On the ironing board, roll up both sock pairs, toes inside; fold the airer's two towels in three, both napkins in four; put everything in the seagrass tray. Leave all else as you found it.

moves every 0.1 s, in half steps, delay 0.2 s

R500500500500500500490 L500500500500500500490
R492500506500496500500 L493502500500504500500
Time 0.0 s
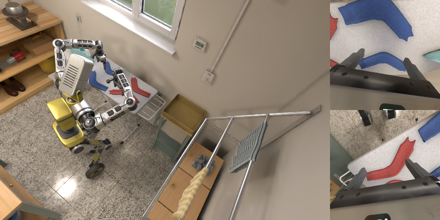C554 R456805502500600500435500576110e487762439 L406802571500600500435500576110e338743546

R478500513500490500483 L484504501500512500480
R464500522500486500500 L475508503500518500500
R456500528500484500490 L468512503500520500490
R451500534500484500500 L462514502500520500500
R443502537500484500489 L458518503500520500490
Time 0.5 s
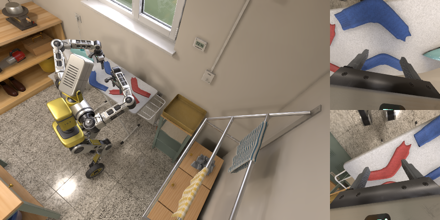C554 R451805506500600500429500571079e485762442 L402803571500600500442500581079e335744547

R438506541500484500500 L456522504500520500500
R435510543500484500490 L456528504500518500489
R433516544500484500500 L459532504500518500500
R433522544501484502490 L461538503501520502490
R437530542503484500500 L465542502501520502500
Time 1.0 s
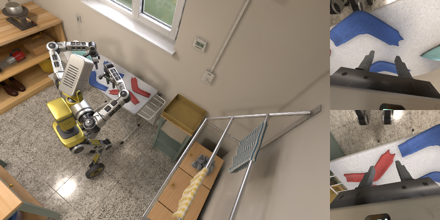C554 R435807516500600499419501559058e474762455 L391809572500600500457500590058e324752547

R441538538502486499497 L471546501500518500497
R449546536500486500500 L477546502500518500500
R459554529500484500500 L482546503500520500500
R470556521501486502500 L488544501500518500500
R480556514501488502500 L493540500500514500500
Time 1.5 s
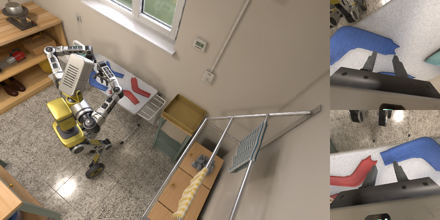C554 R419816526500600499412500547045e460767466 L383820572500600500474500597045e316764547

R489550508500492500500 L496534501500510500500
R495544503 L498530501
R497530500 L498520501
hold
hold
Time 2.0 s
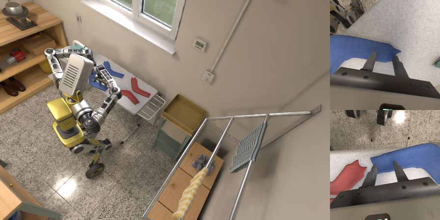C554 R415830529500600499409500540045e456774469 L382830572500600500484500599045e314770547

hold
hold
R500504500 L500504500
R500508500 L500508500
R500512500 L500512500
R501510502 L500510500
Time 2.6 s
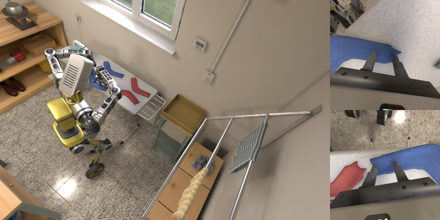C554 R415831529500600499409500541045e456775469 L381831572500600500484500599045e314771547

R500506500 L500506500
hold
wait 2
R500502500 L500502500
R500504500 L500504500
hold
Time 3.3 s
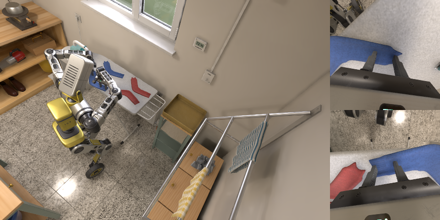C554 R415833529500600499409500541045e456776470 L382833572501600500484500599045e314771548

hold
hold
R500504500 L500504500
R500506500
L500504500
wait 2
R497506502500500500494 L500504497500500500495
R495506503500500500490 L501504494500500500490
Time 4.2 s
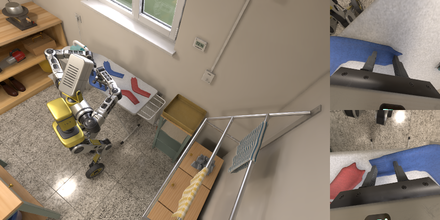C554 R415833529500600500409500541045e456776470 L382833572501600500484500599045e314771548

R492504503 L501504494
R492504503500500500493 L501504494498500501494
R492506503 L501504492
R493506505501500502495 L501504494500500500495
L501504492
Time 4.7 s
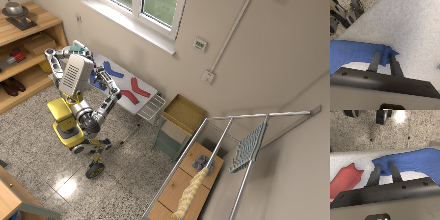C554 R414833529501600500409501541029e455776470 L382833571500600500484500599029e314771548

R497504502500500500494 L500504493500500500494
R497506502 L500504493
L501504494
L501504494
hold
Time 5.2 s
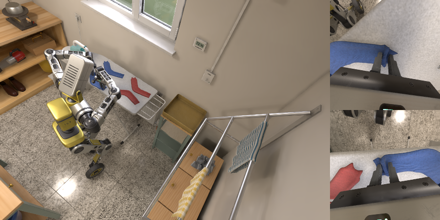C554 R414833530501600500409501541018e454776470 L382833570500600500484500599018e314771547

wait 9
R498504501500502503495 L499504498498500501495
hold
hold
R498506501500500500497
hold
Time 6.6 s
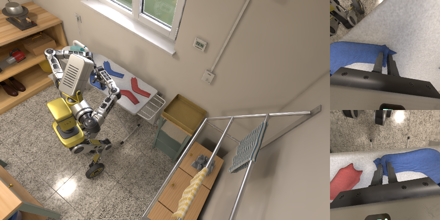C554 R413833530500600500409500542014e454776470 L382833569500600500484500599013e314771548

hold
R500506500500500500494 L500504500500500500493
R500506500500498500494 L500504500500500500493
hold
R500506500500500500500
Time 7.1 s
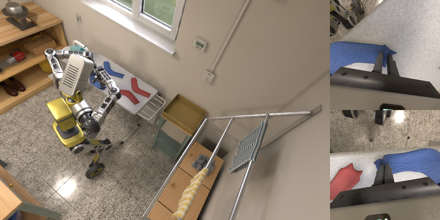C554 R413833530500600500409500542004e454776470 L382833569500600500484500599006e314771548

hold
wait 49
R500492500 L500492500
R500480500 L500480500
R501472502 L500470500
R500472500 L500470500
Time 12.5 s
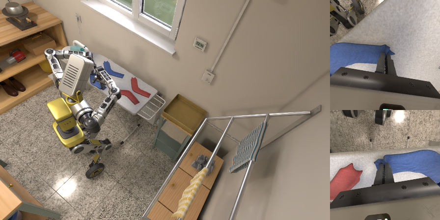C554 R413833530500600500409500541004e454776470 L382833569500600500484500599004e314771547

R500482500 L500482500
R500492500 L500494500
hold
hold
hold
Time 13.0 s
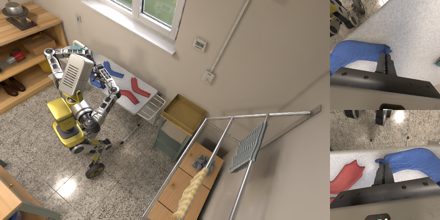C554 R413827530500600500409500541004e454773470 L382827569500600500484500599004e313770547

hold
R500502497 L502500499 B501500501
R499502496 L500500497 B502500504
R499500496500502500500 L500500497 B503500506
R498500494 L499502496500502500500 B504500509
R500500490500502500500 L503502493 B505500511
R501500487500504500500 L506500491500504500500 B507500513
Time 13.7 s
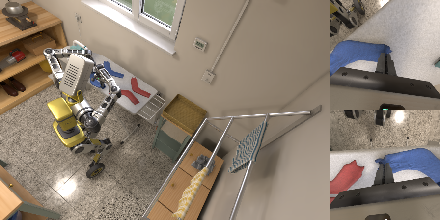C554 R413827530500600500409500541004e454773471 L381827569500600500483500598004e313770547

R502500486500504500500 L509500489500504500500 B508500515
R503500483500504500500 L511500488500504500500 B509500517
R503500481500506500500 L511500488500506500500e507492503 B509500518
R507500478498508501500 L514500485500506500500e508492504 B510500520
R507500478498508501500 L517500486500506500500 B511500522
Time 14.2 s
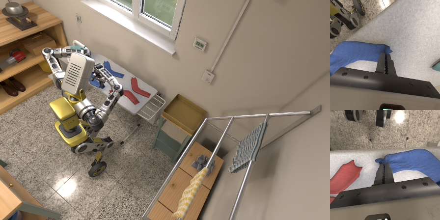C554 R411827531500600500408500539004e459773476 L379827569500600500481500598004e311768546

R508500477500508500500 L520500486500508500500 B511501523
R510502476500508500500 L521500485500510500500 B512501523
R512500475500508500500 L522500482500510500500 B512500523
R513500474500508500500 L525500483499508498500 B512500524
R513500474500508500500 L526500484500508500500 B512500524
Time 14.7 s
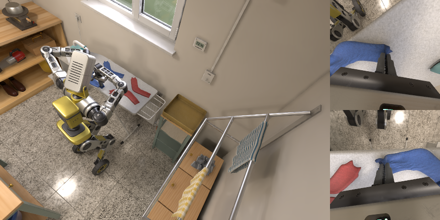C554 R410827531500600500408500538004e465772484 L377827569500600500480500598004e310764546

R512500475500510500500 L526500484500510500500 B512500524
R513500474498510501500 L526500484500510500500 B512500524
R513500474498510501500 L526500484500510500500 B511501523
R513500476499508498500 L525500487500508500500 B511501522
R514500478499508498500 L525500487499508498500 B510500520
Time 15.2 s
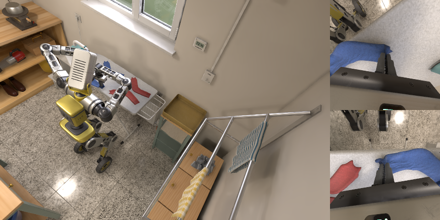C554 R410827531499600500407499538004e472771493 L378827568500600500480500598004e311758545

R517500479500508500500 L526500489499508498500 B510500519
R515500480500508500500 L525500487500508500500 B509500517
R512500482500508500500 L523500491500508500500 B508500516
R510500483500508500500 L520500491500508500500 B507500514
R510500486500506500500 L519500492500506500500 B506500512
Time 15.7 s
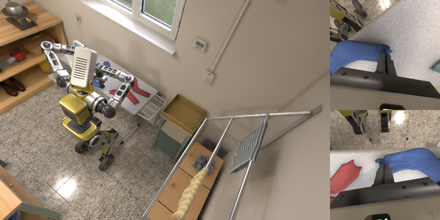C554 R411827531500600500408500538004e477770501 L379827569500600500480500598004e313753546

R510500490500506500500 L518500495500506500500 B505500509
R509500491 L516500499 B503500507
R508500494500504500500 L513498498500504500500 B502500504
R507500495 L510500500
R506500498500502500500 L508500501500502500500
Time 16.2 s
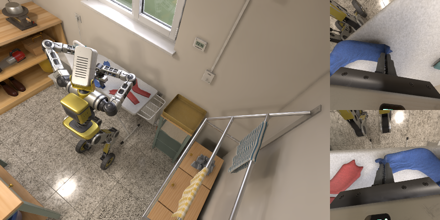C554 R412827530500600500408500540004e480770505 L381827569500600500482500598004e315750548

R504500499500502500500 L506500501
L503500500
L503500500
hold
hold
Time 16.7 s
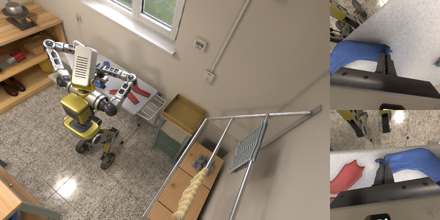C554 R413827530500600500409500541004e481770505 L382827569500600500483500599004e317749548

hold
R504490502500498500500 L502492503500498500500
R507478507500496500500 L506482505500496500500
R514470512500494500500 L511474509500496500500
R517468517 L514470512500496500500
R520466522500496500500 L515468519500496500500
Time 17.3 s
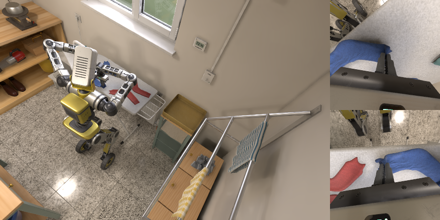C554 R414824531500600500408500539004e482769505 L383825570500600500481500598004e318749548

R523466530500494500500 L517466520500494500500
R527468535500494500500 L518468526
R530470540500496500500 L522470531500496500500
R534474545500496500500 L522474536500496500500
R533480548500494500500 L525476539500494500500
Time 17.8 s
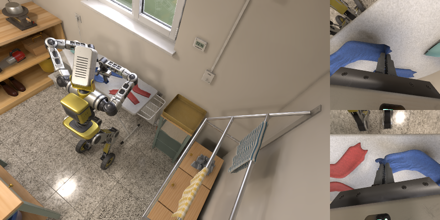C554 R421816539500600500406500535004e483766503 L388816576500600500477500597004e322745549

R533486548502494499500 L524482542
R533488548502494499500 L524486542500496500500
R532492546 L523490540502496499500
R529494545500496500500 L523494540502494499500
R526498540499494498500 L519496538500494500500
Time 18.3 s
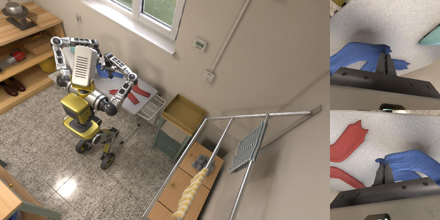C554 R429811551500600500405500530004e483765503 L394811586500600500473500596004e331743551

R522498536500494500500 L516498533500496500500
R519500531502496499500 L514498527500496500500
R517500525502496499500 L512500521500496500500e515512511
R509500513 L506500513e506512508
L501502504502498499500
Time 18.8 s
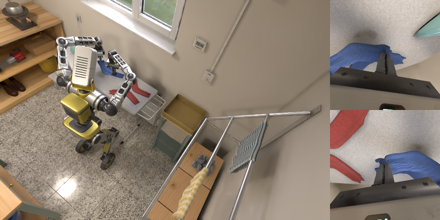C554 R436810561500600500404500526004e480766505 L399810595500600499469500595004e339743555

hold
hold
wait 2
R503502505 L503502505502500499500
R510506510 L508506511503500498500
R512512514 L513510515503500498500
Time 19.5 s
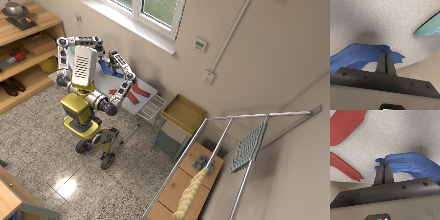C554 R436810562500600500403500526004e480766505 L399810596500600500468500595004e340745556

R514514517 L514512517503500498500
R515516519 L514516517503500498500
R515518519 L515520519505500497500
R515522519 L517524517
R515524519 L517524517505500497500
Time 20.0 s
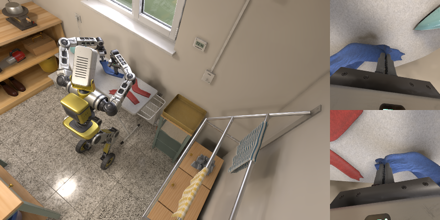C554 R439813566500600500403500526004e479768506 L402813600503600503468498595004e343746557

R515528519 L514528517
R514530517 L514530517505500497500
R512532514 L513532515505500497500
R511532512 L509530513
R508530511 L507530510502500496500
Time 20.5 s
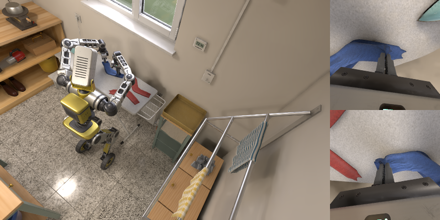C554 R443820571500600500403500526004e477771507 L406820604505600507468495595004e346750559

R509530509 L506528508504500495500
R506528505 L505528507505500497500
R503524505 L505524507505500497500
R502520503 L505520504
R501516502 L501516502503500498500
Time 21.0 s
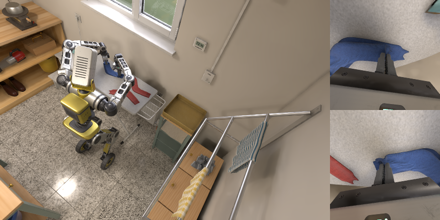C554 R446828573500600500403500526004e477776508 L408828607508599510468493594004e348753561

R501510502 L501510502
hold
hold
hold
R504502499500500500509 L500500503502500499509
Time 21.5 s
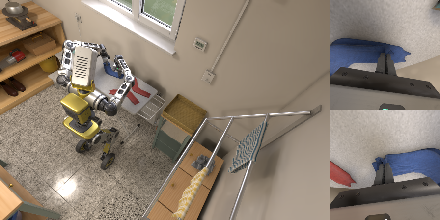C554 R446831574500600500403500526004e477778508 L409831608510599512468491594004e347754562

R509504499500500500516 L499502508503500498516
R510504498 L497502510505500497500
R509500496500500500507 L496502508506500498507
R508500497 L496500508506500498500
R509500499500500500507 L497500510505498497507
R509500499 L497500510505498497500
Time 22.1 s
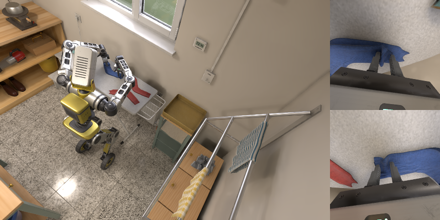C554 R448832573500600500403500526027e478778508 L408832609512598516468489594027e346754561

R508498497 L497498507506500498500
R505482497 L494484499501502502500
R503462498 L494466492495500503500
R503444493 L493448483493500505500
R507434485500500500503 L492440474492500506503
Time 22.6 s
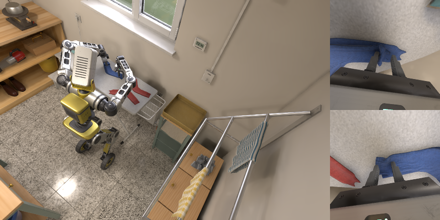C554 R450831573500600500403500526034e480777507 L407830611513597519467486593034e344754561

R511426478 L489436464492500506500
R515424470500498500503 L489432456492500506500
R519422460 L489430449492500506500
R521424453498500501500 L488432445492500506500
R523430450 L487436443492500506500e479478480
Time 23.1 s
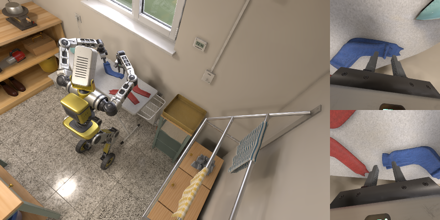C554 R452813568500600501403500525038e484768504 L405815603508599512468491594037e341747557

R527436447e537462462 L488438445492500506503e479488488
R526444450e533454457 L489444446492500506500
R524450451499500498503e529456458 L492450450492500506500
R520460459e522464462 L492460457492500506500
R516470467e516468467 L494470467492500506500e499496496
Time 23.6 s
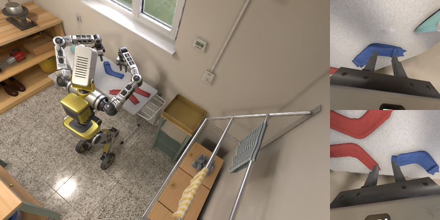C554 R459795555500600500403500525038e494758494 L402798588504600506468496595040e336741552

R509484481e508480480 L497484482e501504502
Re501492494
L500500500
hold
hold
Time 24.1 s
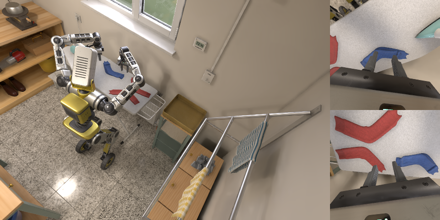C554 R462788548500600500403500525041e497751487 L401791581500600501468500595040e335739550

hold
R499502506501514502500
R499504508501528502500
R497504510500536500500
R497504510500536500503
R495506511500536503500
R495506511500536503500
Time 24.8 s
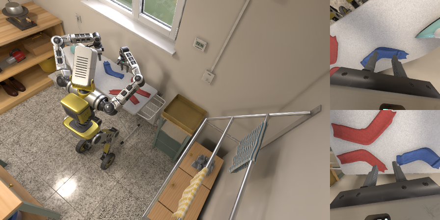C554 R462789549500600500409500541041e496751488 L401791581500600500468500595040e335739550

R495506513500536500500
R493506515500534500500
R493508515501534502500
R496510515501536502500
R496510515500536500500
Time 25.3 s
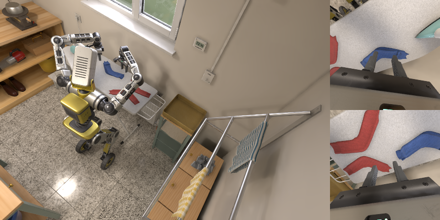C554 R460790553499600500427499568044e494751490 L401791581500600501468500595040e335739550

R494510516498534501503e484496509
R493512517498534501500
R494510519501536502500
R493512517501536502500
R494514516500534500500
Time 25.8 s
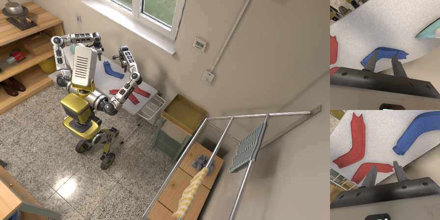C554 R459793557498600500453499588047e491751493 L401791581500600500468500595040e335739550

R493514517498534501500
R494514519498534501503
R494516516500534503500
R494518516501536502500
R494518516500536500500
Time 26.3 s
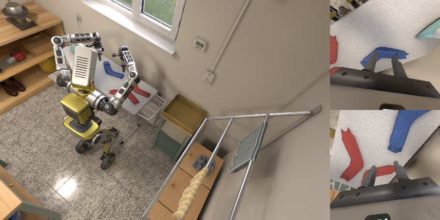C554 R457797562497600500483499599050e487752496 L401791581500600501468500595040e335739550

R493518517500534500500
R494518516498534501500
R496520515498536501503
R495522513498536501500
R495522513500534500500
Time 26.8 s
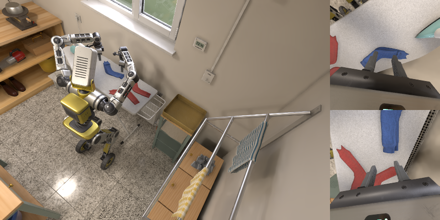C554 R455801566497600501516500599050e484754499 L401791581500600501468500595040e335739550

R495520513501534502500
R496520512500536503500
R497522510498536501500
R497524510498534501500
R497522510498534501503
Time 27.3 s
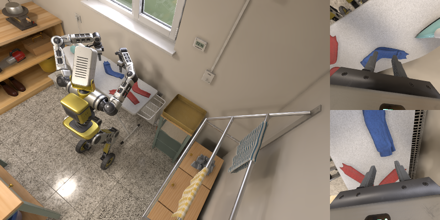C554 R454807569496600501547501588053e482757501 L401791581500600501468500595040e335739550

R497522510498536501500
R496522508498536501500e492502503
R497522507498534501500
R499520506498534501500
R498522504500534503500
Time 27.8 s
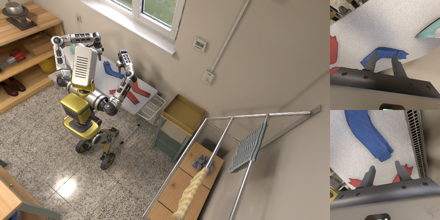C554 R453813572495600501573503568056e480759503 L401791581500600501468500595040e335739550

R498522504498536501500
R498520504498536501503
R498518504498534501500
R500518503498534501500
R500518503498534501500
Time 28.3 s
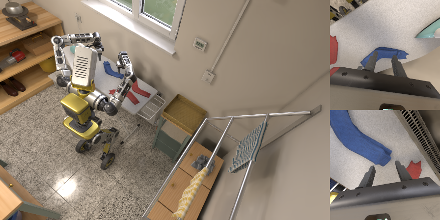C554 R453819573494600501591505541059e479761504 L401791581500600501468500595040e335739550

R498518501498536501500
R500516500498536501500
R500514500498534501503
R500512500498534501500
R500512500498534501500
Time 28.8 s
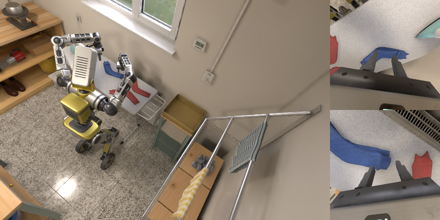C554 R452824573494600502599506510059e479763504 L401791581500600500468500595040e335739550

R500516500498528501500
R500522500498522501500
R500526500498518501500
R500524500498516501500
R500514500
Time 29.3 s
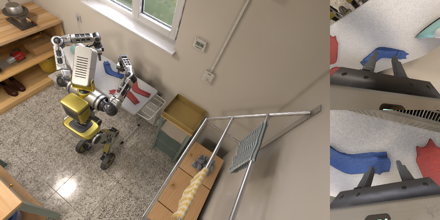C554 R452828573493600502598507482062e479764505 L401791581500600501468500595040e335739550

hold
hold
R500504500
R500508500
R500510500
